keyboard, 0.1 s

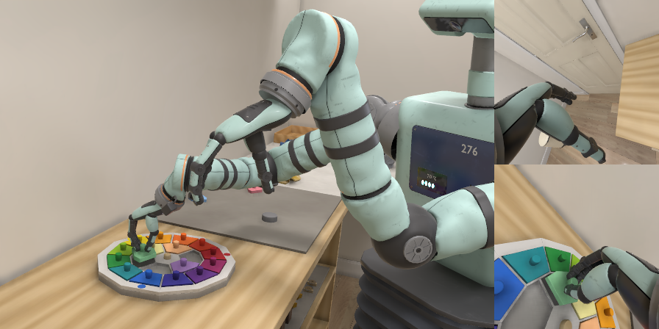R -191 450 1008, 0 100 0, -93 0 37, 7, tips 12 30 104, 20 48 105, 6 49 105. L -3 177 581, 0 100 0, 87 0 49, 81, tips 13 10 103, 18 -89 104, 3 -89 105. Base. Camera 504, 2 24 97, 100 -8 0

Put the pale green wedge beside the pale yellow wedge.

R> f3 x7
